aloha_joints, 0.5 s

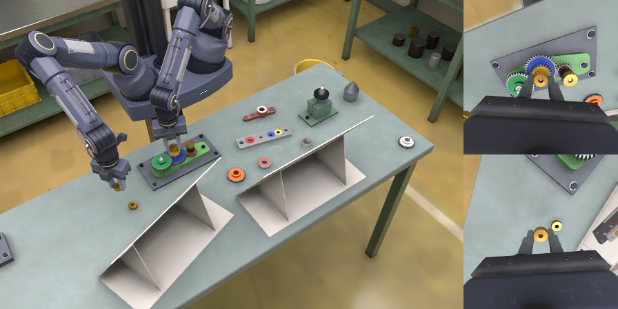R joints 59 36 44 100 -54 57 -119, 424 -410 935, 0 0 -100, 77 64 0, 29. L joints -53 63 -5 83 -11 50 37, 373 -179 934, 1 0 -100, 37 93 0, 29. Torso joints 581. Base. Camera 1388 -550 2091, -56 34 -75, 54 84 -3
[-0.921, 1.103, -0.088, 1.443, -0.192, 0.868, 0.638, 0.26, 1.025, 0.634, 0.769, 1.750, -0.941, 0.996, -2.084, 0.26, 0.581, 0.000, 0.000, 0.000]

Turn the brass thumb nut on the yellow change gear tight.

[-0.740, 1.105, 0.182, 1.451, -0.494, 0.925, -0.336, 0.00, 1.024, 0.633, 0.770, 1.751, -0.941, 0.996, -2.083, 0.00, 0.581, 0.000, 0.000, 0.000]
